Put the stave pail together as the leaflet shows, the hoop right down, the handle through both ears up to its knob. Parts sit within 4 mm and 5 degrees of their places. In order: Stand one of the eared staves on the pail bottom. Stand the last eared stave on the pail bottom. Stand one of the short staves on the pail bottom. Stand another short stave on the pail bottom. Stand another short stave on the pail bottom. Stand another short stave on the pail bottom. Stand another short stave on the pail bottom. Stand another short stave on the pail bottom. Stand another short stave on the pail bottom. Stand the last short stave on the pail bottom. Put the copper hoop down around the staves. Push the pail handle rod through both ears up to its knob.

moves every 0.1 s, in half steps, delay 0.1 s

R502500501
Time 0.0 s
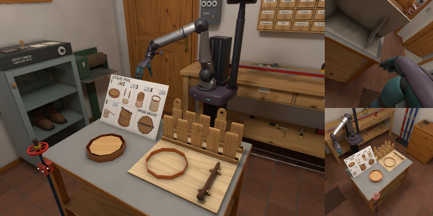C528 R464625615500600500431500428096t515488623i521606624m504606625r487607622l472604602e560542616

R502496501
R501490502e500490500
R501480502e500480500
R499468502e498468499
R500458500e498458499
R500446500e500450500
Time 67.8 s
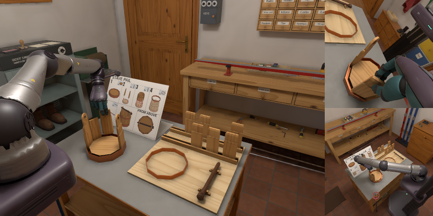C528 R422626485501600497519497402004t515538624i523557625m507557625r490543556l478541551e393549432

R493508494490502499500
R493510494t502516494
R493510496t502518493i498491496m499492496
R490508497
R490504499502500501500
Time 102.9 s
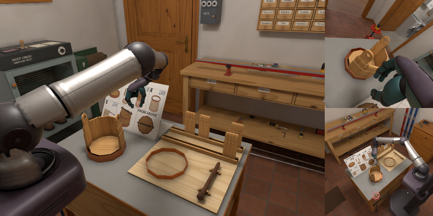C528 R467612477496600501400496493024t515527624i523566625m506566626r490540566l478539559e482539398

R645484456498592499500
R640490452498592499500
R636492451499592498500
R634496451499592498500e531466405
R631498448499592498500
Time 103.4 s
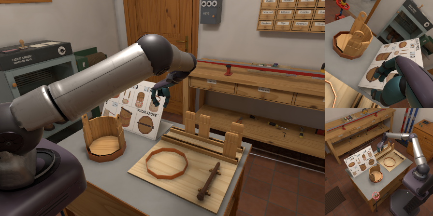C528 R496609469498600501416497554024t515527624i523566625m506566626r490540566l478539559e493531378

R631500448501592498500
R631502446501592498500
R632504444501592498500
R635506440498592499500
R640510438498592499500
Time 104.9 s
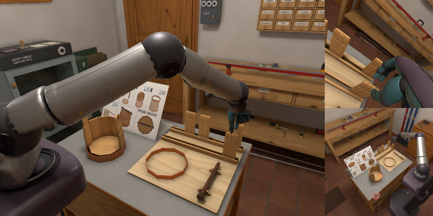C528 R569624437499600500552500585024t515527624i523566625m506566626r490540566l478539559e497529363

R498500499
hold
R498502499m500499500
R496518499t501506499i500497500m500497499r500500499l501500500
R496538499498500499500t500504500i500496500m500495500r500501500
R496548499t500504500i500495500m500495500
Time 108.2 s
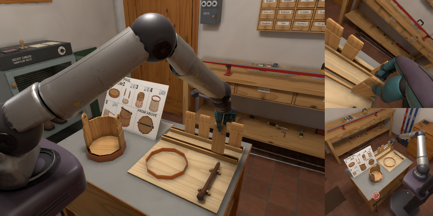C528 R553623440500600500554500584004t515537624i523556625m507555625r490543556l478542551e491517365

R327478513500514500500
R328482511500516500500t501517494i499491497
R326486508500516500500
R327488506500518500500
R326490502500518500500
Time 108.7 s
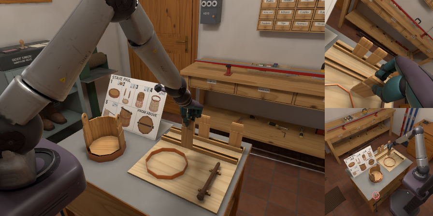C528 R519619444500600500562500578004t515537624i523556625m507555625r490543556l478542551e470498377

R329492500501520498500
R330494497501520498500t501515494i499493497
R332496495501520498500m499493496e324480549
R333498493500518500500t501514495e331486533
R331500493500518500500t501516494i498493497m499492496e340492517
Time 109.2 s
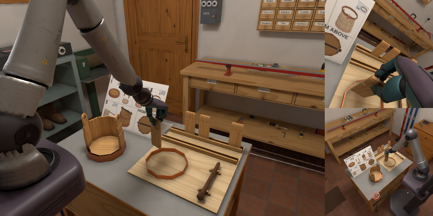C528 R485618445501600501572499569004t515537624i524556625m507556625r490543556l478542551e438490391

R330504490500518500500t502518493i498492497e342498504
R328506490500518500500m499491496e343504494
R327508492500518500500e360506485
R326508495500518500500e393504480
R327510500498518499500e424506481
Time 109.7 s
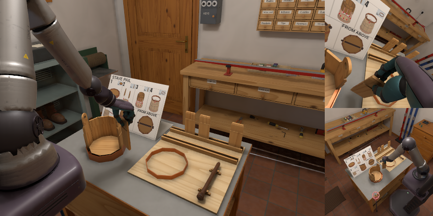C528 R451618445502600502580498560004t515537623i524556625m506556625r490543556l478542551e407489393

R329512505498516499500
R335516515498514501500
R346522525498512501500
R376530531499510502500
R410534534
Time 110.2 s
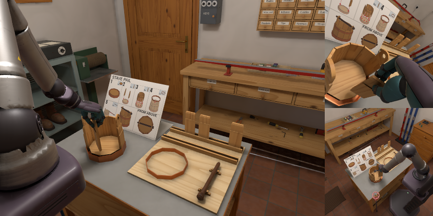C528 R418621448503600501586497551004t515537623i524556625m505555625r490543556l478542551e395491392

R447528524
R475516513e481520515
hold
hold
hold
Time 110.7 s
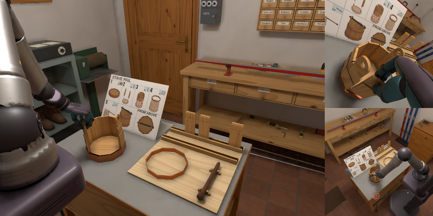C528 R407626454502600501587498549004t515537623i524556625m505556625r490543556l478542551e390497396

R501498498
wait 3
R503498497
hold
hold
R503500497501500496500t501517493i498491496
R501504496505496491500
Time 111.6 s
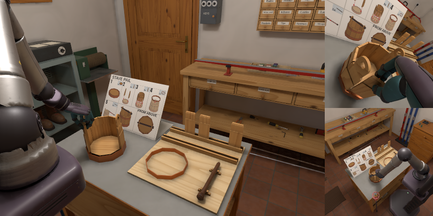C528 R407626454502600501587498549004t515537623i524556625m505556625r490543556l478542551e390497396

R499508496505494489500
R497512497505496491500
R496510499504498495500
R491506502
R489502503499500502500
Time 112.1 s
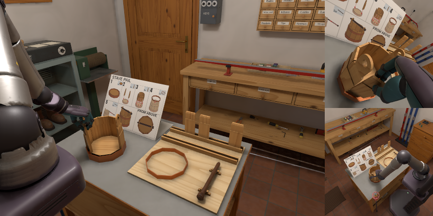C528 R406628454507600504586492551004t515537623i523556625m505555625r490543556l478542551e386499397

R489500503498500506500
R491500502498500508500
R492500498498500508500
R493502496496500507500
R497504497
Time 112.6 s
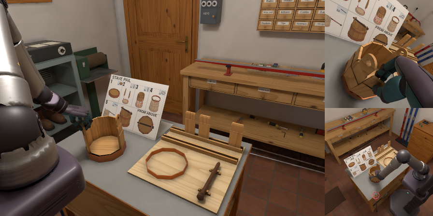C528 R404628454504600502586495551004t515537623i523556625m505555625r490543556l478542551e387499397

R501508498
R502512499
R505514497
R505512497502500499500
R505512497
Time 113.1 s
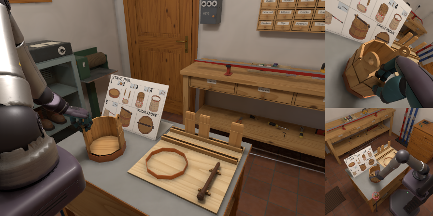C528 R404631454503600501586497551004t515537623i523556625m505555625r490543556l478542551e387500399

R505514497
R504514499501500498500
R504514499
R502514499
R503514497
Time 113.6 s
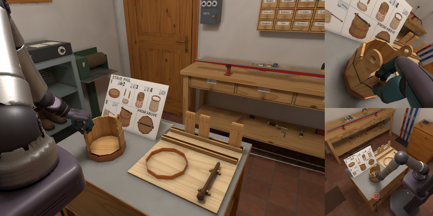C528 R405634455504600502586496551004t515537623i523556625m505555625r490543556l478542551e385503400

R503512497
hold
hold
R501500498
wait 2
Rt500510496i499495498m500495497
R501498496t500502500i500499500m500499500
R501496496t500498500i500502500m500502500
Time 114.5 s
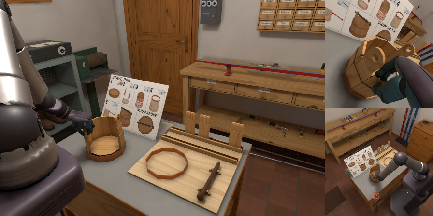C528 R405636455504600502586496551004t515536623i523556625m506556625r490543556l478542551e385504402

R501494496t500497500i500504500m500504500
Rt500496500i500504500m500504500
R501496498t500497500i500503500
Ri500503500m500504500r500498503l500498503
Rt500499500r500499503l501497505
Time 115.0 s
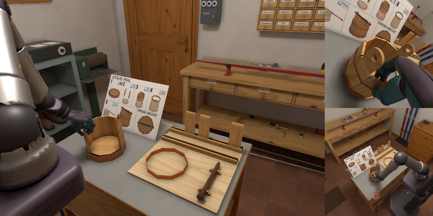C528 R405635455504600502586496551014t515532624i523561625m506560625r490543556l478542551e385504401

Rt500499501i500502501r500498506l500499503
Rr500499504l501499505
R501494498t500497500i500504500m501503500
R501470498i500503500r500500502l501499504e507480483
R506442500r500500502e521460471
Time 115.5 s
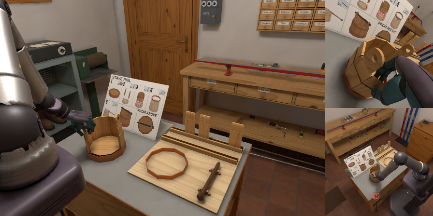C528 R405635455504600502586496551020t514529624i523565625m506565625r490541563l479539558e385504401

R529418507504500499500r500500502l500500501
R558406515507500496500r500500502
R594408526511500493500t501499501
R619416534513498491500
R640428540513494491500e543470482
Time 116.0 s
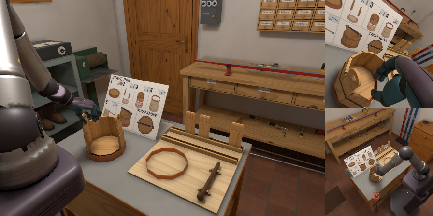C528 R415619458506600506586492551024t515527624i523566626m507566625r490541566l479539560e392494394

R650438543513490491500
R656450543511486491500
R659460542511482493500
R663470541508480494500
R664480539504478495500
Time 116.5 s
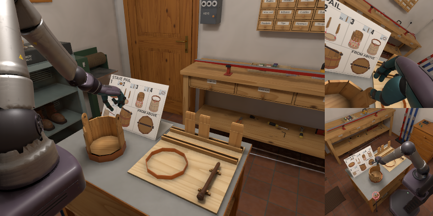C528 R445608467511598514581483557024t515527625i523566626m507566625r490541566l479539560e400490393

R666490538501478496500
R666498538497476497500
R668506538494476500500
R668510538493476502500
R668514538491476503500
